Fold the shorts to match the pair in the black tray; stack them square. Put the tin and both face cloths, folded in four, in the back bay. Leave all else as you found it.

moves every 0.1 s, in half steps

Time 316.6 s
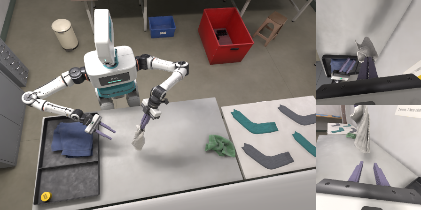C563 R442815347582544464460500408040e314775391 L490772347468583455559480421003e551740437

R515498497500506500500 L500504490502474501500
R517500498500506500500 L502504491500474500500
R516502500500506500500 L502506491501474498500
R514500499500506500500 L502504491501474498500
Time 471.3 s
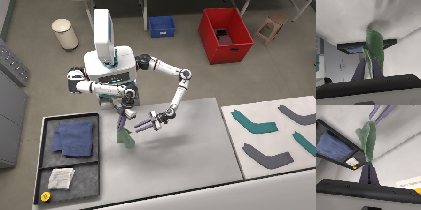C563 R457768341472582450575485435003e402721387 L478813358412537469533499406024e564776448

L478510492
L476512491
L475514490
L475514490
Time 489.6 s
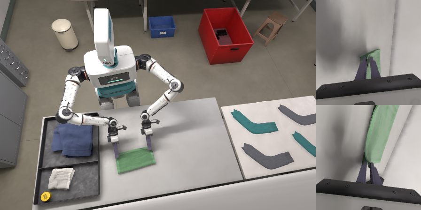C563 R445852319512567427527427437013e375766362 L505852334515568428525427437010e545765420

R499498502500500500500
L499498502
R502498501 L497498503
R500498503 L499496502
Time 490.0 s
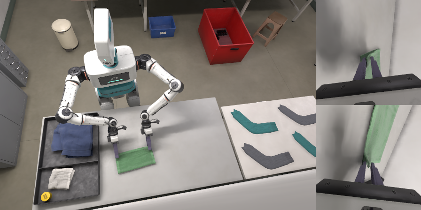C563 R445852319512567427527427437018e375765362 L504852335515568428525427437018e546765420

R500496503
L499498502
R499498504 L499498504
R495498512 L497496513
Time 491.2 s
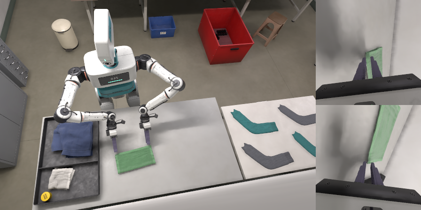C563 R442849329512567427527427437018e373764362 L501849345515568428525427437018e548764423

hold
hold
hold
R500492503501502498500 L502492504502500501500
R500480503504506495500 L505482507
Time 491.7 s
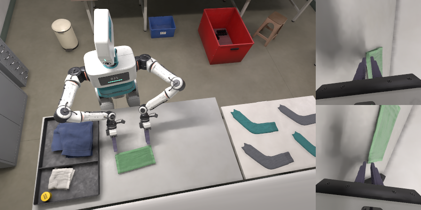C563 R442849330512567427527427437018e373763362 L501849345514568428525427436018e548763423

R499468504504510493500 L507470511500498503500
R499462504505512491500 L509464515502498504500
R499464504506516489500 L514462517505498504500
R500470503506520487507 L518464520505498504500
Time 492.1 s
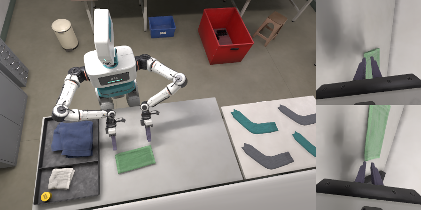C563 R442841331510570429516428432018e371760363 L504841348514569429528429436018e552758429

R504478501507522485500 L521468522503496505500
R508484499508522484513 L523472522503496505500
R511488496510522482500 L525476520503498505500
R515490494510522482509 L525478520505498504500
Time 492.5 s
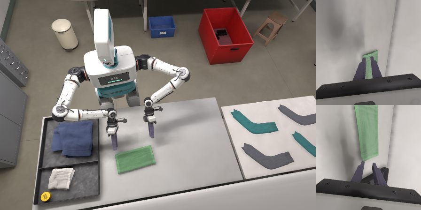C563 R444837331507573432495432427031e371760362 L509835353512572431532432434018e557754438

R521492494508522484500e514500499 L525480520505496504500
R524492493508522484505 L528482520e523508542
R526494490508524484500 L529484519502498504500
R527496489508524484506 L529486519503498505500
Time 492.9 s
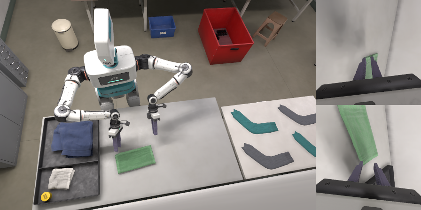C563 R449836329505577436473439425042e375761362 L514831358511574433535434433018e561755447

R529496490508522484500 L527486517505496504500
R529496490508522484506 L526486519505496504500
R530496489508522484500 L526486519505498504500
R529498487508522484506 L527488517503498505500e514518543
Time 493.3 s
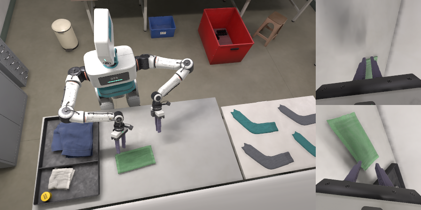C563 R455835326504580440453449428054e380764362 L520827362510576436539438432018e564755456

R529500487508522484500 L526488516502498504500e514520543
R529500487507522482500 L524488518503496503500e511510537
R529502487508522481500 L523484516503496503500
R528502484510522482503 L524484515505498504500
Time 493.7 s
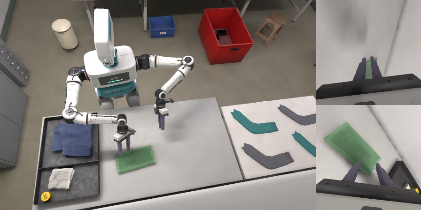C563 R462835324505584445435461435060e384767362 L526824365509578438542440432018e566758464

R531506484508522484500 L524486515503498505500
R535508482508522484500 L524486515502498504500
R535510480508522484500 L524486515503498503500
R535512477508522484504 L523488513503496503500
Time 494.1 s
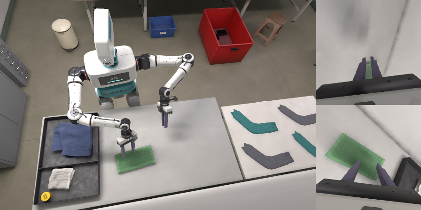C563 R469836320506587450420474446063e391770363 L531821369508579440545443431018e567760472

R533518478507522482500 L523488513503496503500
R532520480507522482500 L523488513503498503500
R529522480508522484500e526516509 L520486514503498505500
R525522482508522484503e525512508 L520488514503498505500
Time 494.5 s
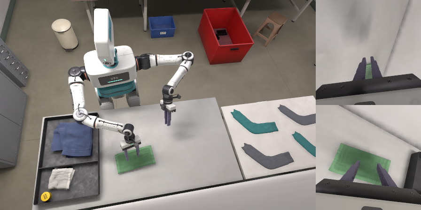C563 R476841315509589455409488459067e398775365 L536818372507581442548446431018e568761477

R517526486507522482500 L517488514503498503500
R510528490507518485500 L514490514503498503500
R506528492503512490500 L510488510
R504534495 L510492510
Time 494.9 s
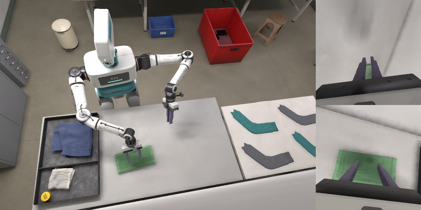C563 R479847312512590458404500472070e400779366 L539816375505582443550449430018e568763481

R500534497 L506494508
R498530499500500500500 L505494504
R500516497
L502500501
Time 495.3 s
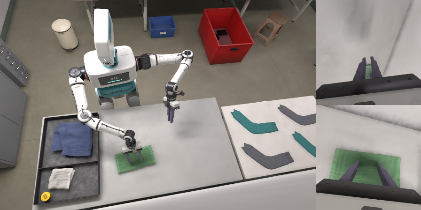C563 R479853312512590458404500473070e401782366 L540815376505582443550448430018e568764482

hold
hold
hold
R500504500
R500508500
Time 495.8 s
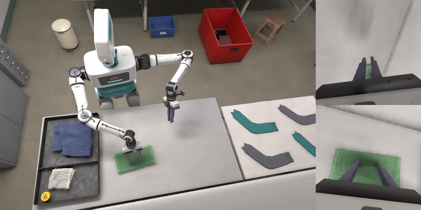C563 R479853312513590458404500472070e401782366 L540815376506582443550449430018e568764482

R500510500
R500510500
R500508500
R500508500
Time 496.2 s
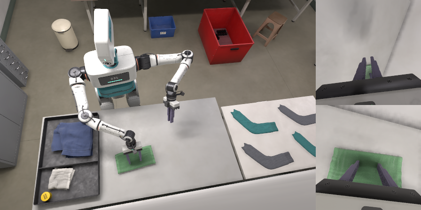C563 R479855312513590458404500472070e401784366 L540815376506582443550449430018e568764482

hold
R500506500
hold
R500508500
hold
R500508500500500500496
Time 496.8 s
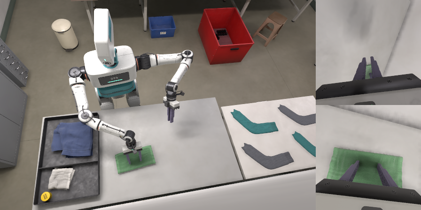C563 R479856312513590457404500472070e401784367 L540815376506582443550448430018e568764482

R500510500
R500510500502500501496
hold
R499510502502500501495
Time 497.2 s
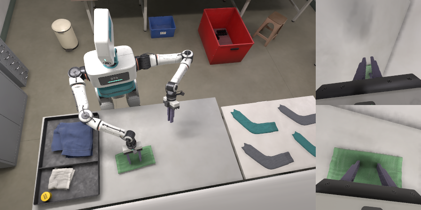C563 R479856312512590457404500472061e401784367 L540815376506582443550448430018e568764482

hold
R499510502500500500496
hold
R497510500503500500495
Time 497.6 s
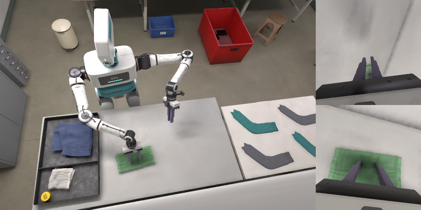C563 R479856312513589457404500472053e401784367 L540815376506582443550448430018e568764482

hold
R497512500502500501496
hold
R499510502502500501495
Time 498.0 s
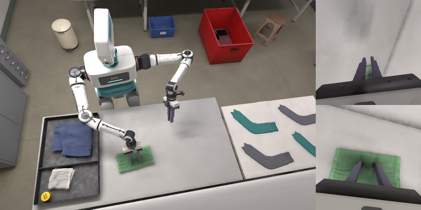C563 R479856312513590457404500472045e401784367 L540815376506582443550448430018e568764482

hold
R499512502502500501496
hold
R497510500502502501495
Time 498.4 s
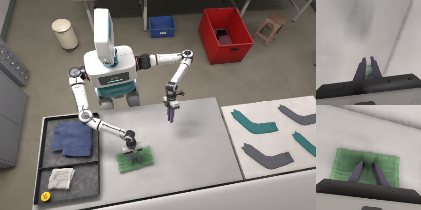C563 R479856312512590457404500472037e401784367 L540815376506582443550448430018e568764482

hold
R497512500501500498496
hold
R497510500502500501495
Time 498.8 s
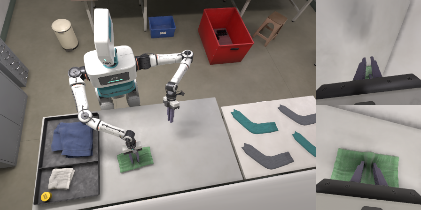C563 R479856312513589457404501472029e401784366 L540815376506582443550448430018e568764482

hold
R499512502502500501495
hold
R499512502502500501496
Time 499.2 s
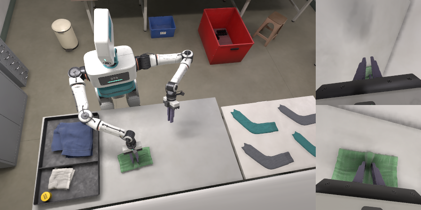C563 R479856312513589457404500472021e401784367 L540815376506582443550448430018e568764482

hold
R499512502502500501495
hold
R497512500503500500495
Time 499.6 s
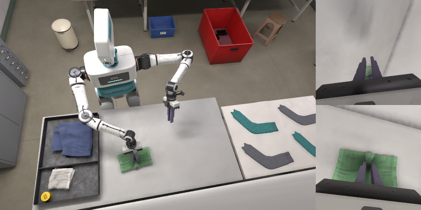C563 R479856312513589457404500472014e401784367 L540815376506582443550448430018e568764482

hold
R497514500502500501495
hold
R497512500502500501494
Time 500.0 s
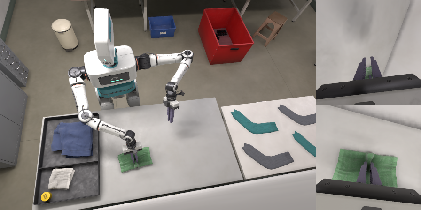C563 R479856312513590457404500472010e401784367 L540815376506582443550448430018e568764482

hold
R497512500502502501495
R497512500502502501495
R497512500502500501495
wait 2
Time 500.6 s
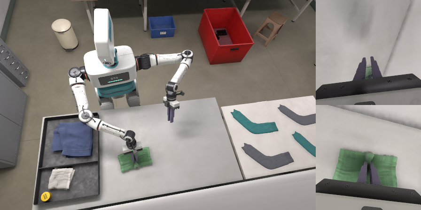C563 R479856312513590457404500472010e401784367 L540815376506582443550448430018e568764482

hold
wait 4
R496508499501500498500
R493504499502500494500
R488496498505500491500
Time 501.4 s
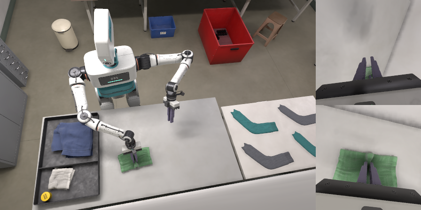C563 R479855312515589458404504472010e399784366 L540815376505582443550449430018e568764482

R485490496506500489500
R484482494506500487500
R481478495506500484500
R477478494505500481500
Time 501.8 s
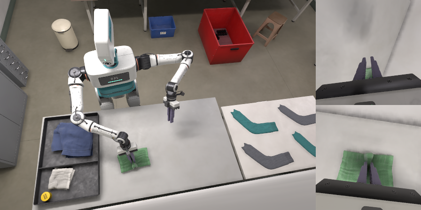C563 R475851311525589462405515473010e390784364 L540815376505582443550449430018e568764482

R472482493507500479500
R469484490508500478500
R466484490508500478500
R465486489505500478500
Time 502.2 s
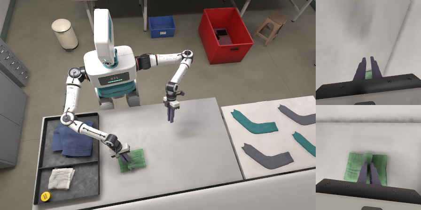C563 R467848309539586466409531474009e375786363 L540815376505582443550449430018e568764482

R465490489505498481500
R463492488506496484500e441504509
R462494487506494484500
R460496485506494484500
